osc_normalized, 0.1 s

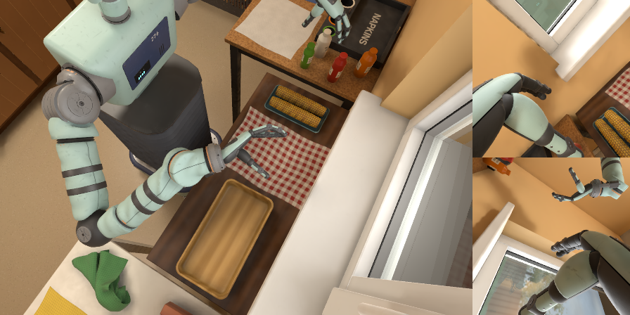R 552 -95 368, 97 20 -14, -14 93 33, 81, tips 13 -10 103, 18 89 104, 3 90 105. L 499 255 391, 0 0 -100, -100 0 0, 81, tips 13 10 103, 18 -89 104, 3 -90 105. Base. Camera 603 -333 984, -18 29 -94, 85 52 -1

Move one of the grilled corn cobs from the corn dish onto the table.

[-0.046, -0.034, -0.219, 0.029, 0.347, -0.059, -1.00, 0.000, 0.000, 0.000, 0.000, 0.000, 0.000, 0.000, 0.000, 0.000, 0.000, 0.000, 0.000, 0.000, 0.000, 0.000, -1.00, 0.000, 0.000, 0.000, 0.000, 0.000, 0.000, 0.000, 0.000, 0.000, 0.000, 0.000, 0.000]
